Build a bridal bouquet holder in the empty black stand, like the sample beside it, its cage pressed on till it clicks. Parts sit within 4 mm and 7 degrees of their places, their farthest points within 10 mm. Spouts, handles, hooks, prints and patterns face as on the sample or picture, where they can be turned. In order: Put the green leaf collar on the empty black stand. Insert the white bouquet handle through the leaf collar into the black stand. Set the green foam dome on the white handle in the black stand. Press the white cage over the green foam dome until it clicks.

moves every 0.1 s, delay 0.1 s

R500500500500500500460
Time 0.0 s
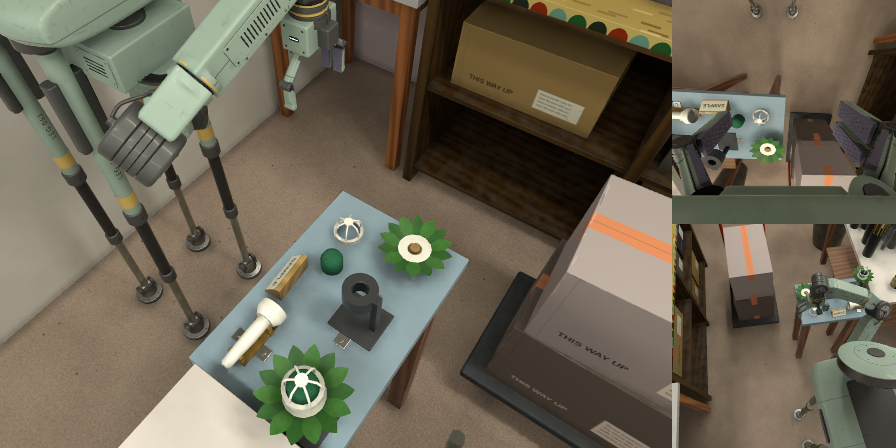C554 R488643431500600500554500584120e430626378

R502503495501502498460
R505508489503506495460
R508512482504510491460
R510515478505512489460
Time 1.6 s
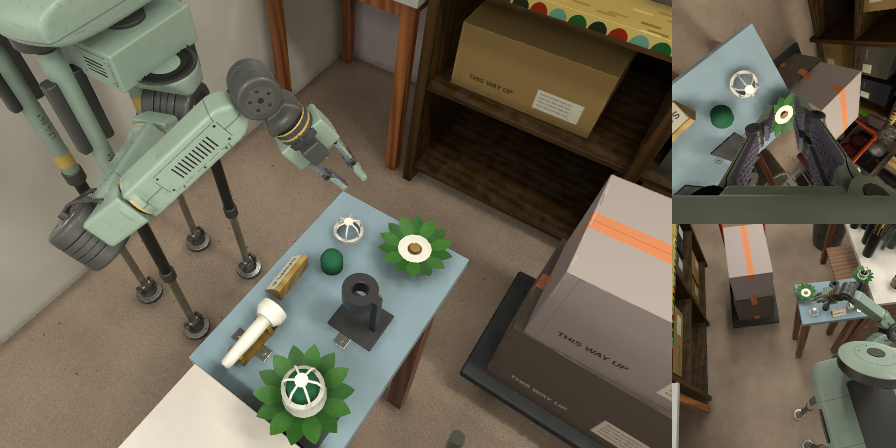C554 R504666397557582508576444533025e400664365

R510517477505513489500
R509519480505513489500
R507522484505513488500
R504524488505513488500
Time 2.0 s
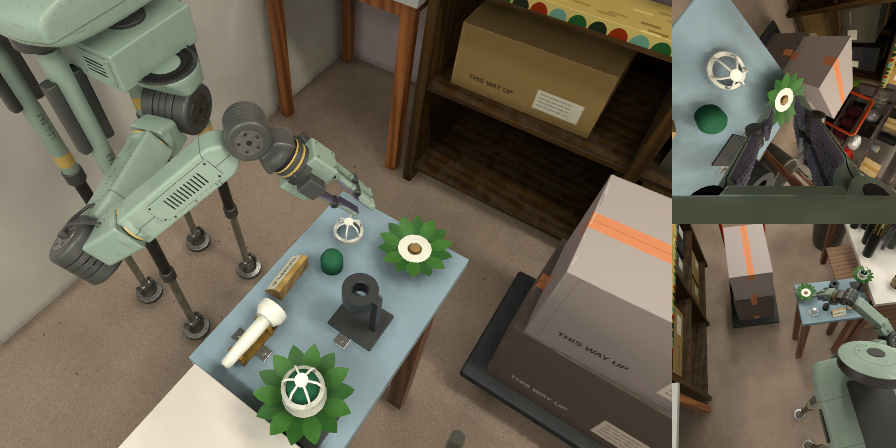C554 R509674388571571502570430513025e393678366

R502525493505512489500
R501525497505511490500
R501518500503508493500
R500509501502504496500
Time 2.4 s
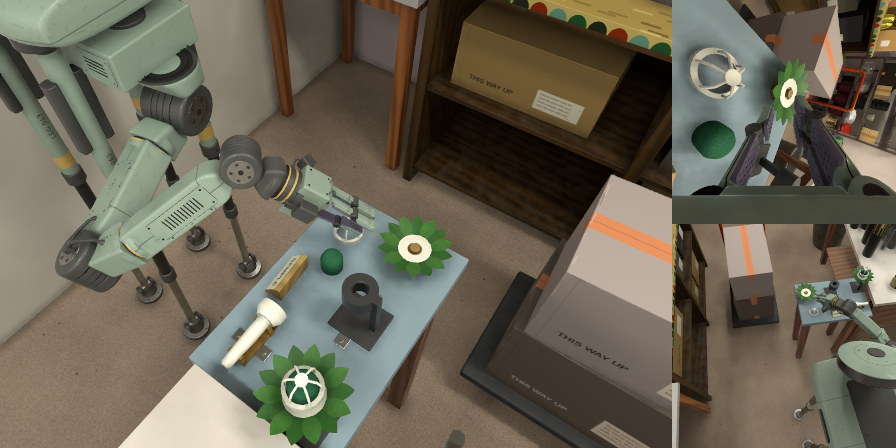C554 R510684385580559494559419497025e386694371

hold
R500501499500501500500
hold
hold
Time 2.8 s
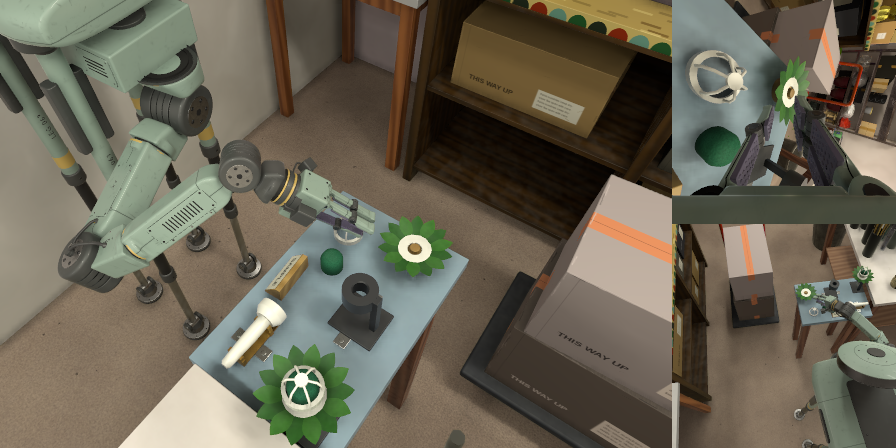C554 R510686385582557492557418494025e385698373

R501501500
R506509497
R513517493
R517520493
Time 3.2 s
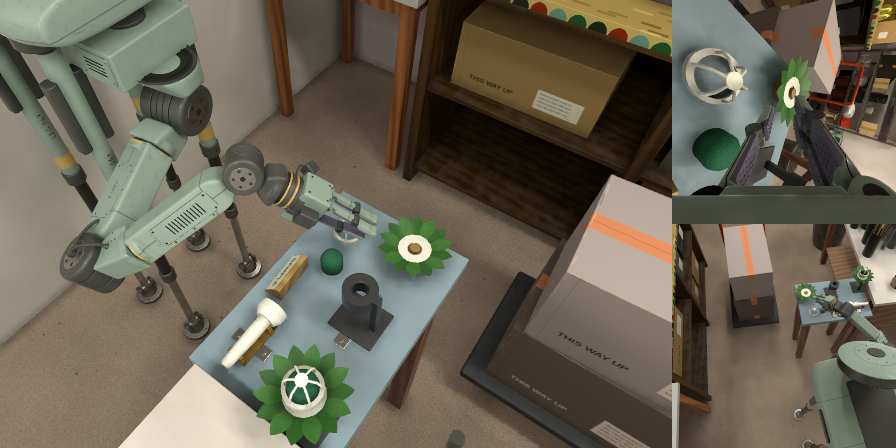C554 R512688385582557492557418494025e385699373

R518518497
R516515498
R514513499
R510509499
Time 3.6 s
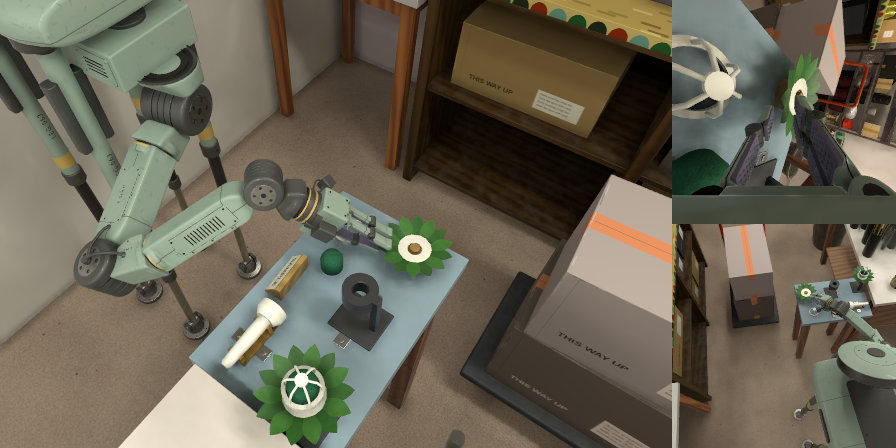C554 R519696383581557492557418494025e390703373

R507505499500500500474
R504497499
R503491500
R502491500
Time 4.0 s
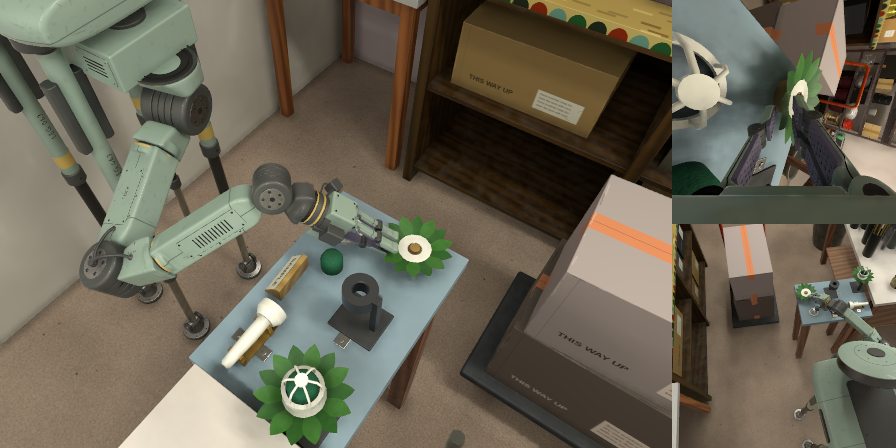C554 R522696383581557492557418494017e393703372

R502493500
R502496500
hold
hold
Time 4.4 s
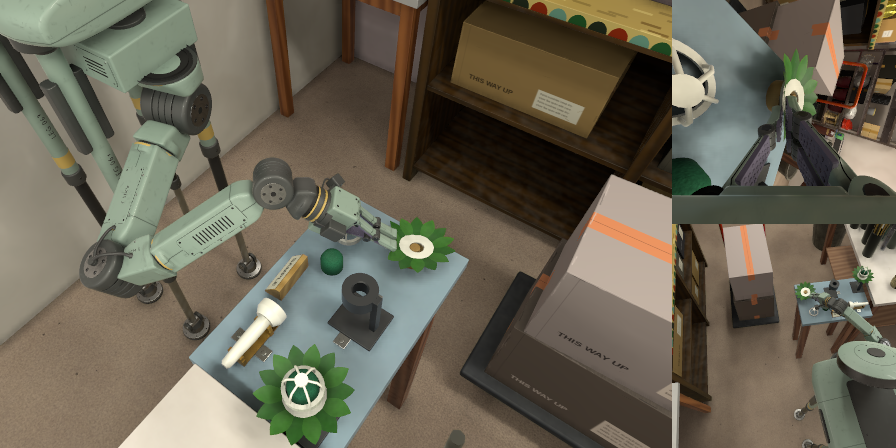C554 R522694383582557492557418494003e394701371

hold
R499487499
R497473496499500499500
R491466489499500496500
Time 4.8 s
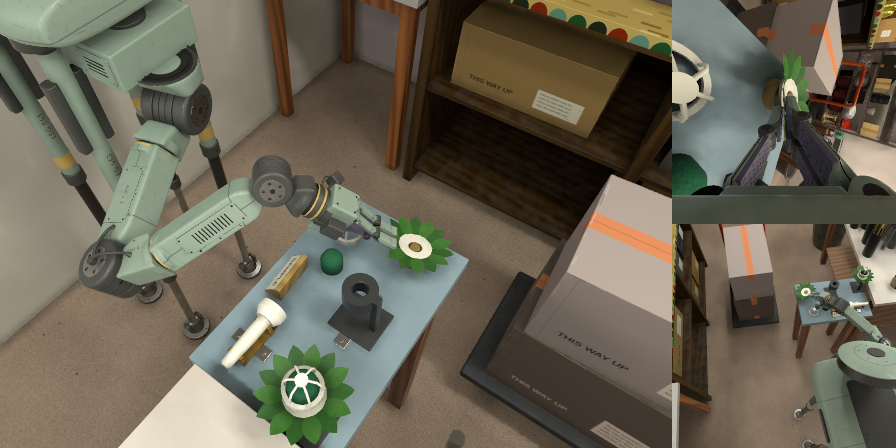C554 R522690382582557492557418494002e395700370

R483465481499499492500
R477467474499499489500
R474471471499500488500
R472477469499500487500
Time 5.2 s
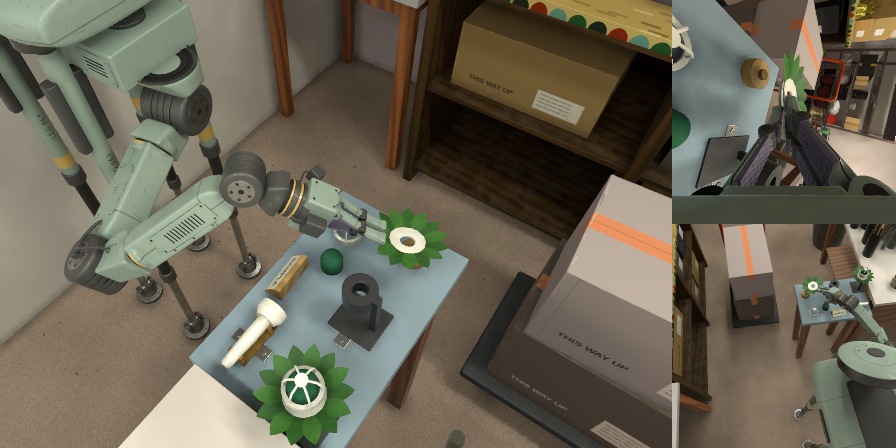C554 R515676374588547492547412496002e388698371

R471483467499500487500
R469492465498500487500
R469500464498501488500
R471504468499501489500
